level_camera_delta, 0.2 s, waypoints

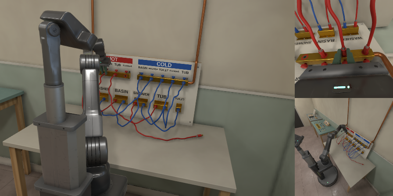R -283 388 1566, 9 91 41, -97 0 23, 16. Base. Camera 1531, 2 34 94, 100 -6 0

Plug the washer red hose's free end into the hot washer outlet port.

R503502513504500500484 B500500500
